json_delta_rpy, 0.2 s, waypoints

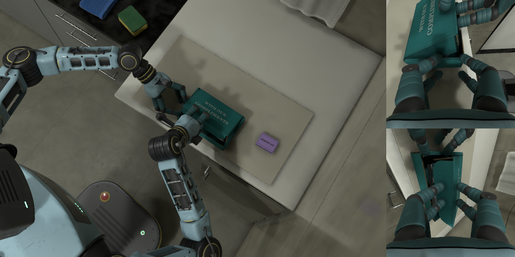R 536 -94 935, 70 9 -71, 70 8 71, 21, tips 18 -19 132, 19 18 131, -19 18 131, -19 -19 132. L 537 -3 881, 7 -77 -64, -100 -8 -1, 30, tips 19 24 131, 19 -22 131, -19 -24 132, -19 23 131. Base. Camera 251 -322 2045, 22 19 -96, 67 -75 0

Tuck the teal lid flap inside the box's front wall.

{"right": {"position": {"x": 0.2, "y": -0.6, "z": -2.6}, "rotation": {"roll": 0.0, "pitch": -0.1, "yaw": 0.0}, "thumb": {"thumb_x": 0.0, "thumb_y": 0.2, "thumb_z": 0.1}, "index": {"index_x": 0.0, "index_y": 0.5, "index_z": -0.1}, "middle": {"middle_x": 0.0, "middle_y": 0.4, "middle_z": 0.1}, "ring": {"ring_x": 0.0, "ring_y": 0.2, "ring_z": 0.2}}, "left": {"position": {"x": -0.5, "y": -0.3, "z": -2.3}, "rotation": {"roll": 0.3, "pitch": 0.3, "yaw": -0.2}, "grip": 0.25, "thumb": {"thumb_x": 0.1, "thumb_y": -0.9, "thumb_z": -0.2}, "index": {"index_x": 0.0, "index_y": 2.3, "index_z": -0.1}, "middle": {"middle_x": 0.0, "middle_y": -0.1, "middle_z": -0.1}, "ring": {"ring_x": 0.0, "ring_y": -0.2, "ring_z": 0.8}}, "base": {"forward": 0.1, "left": 0.0, "turn_left": 0.0}}
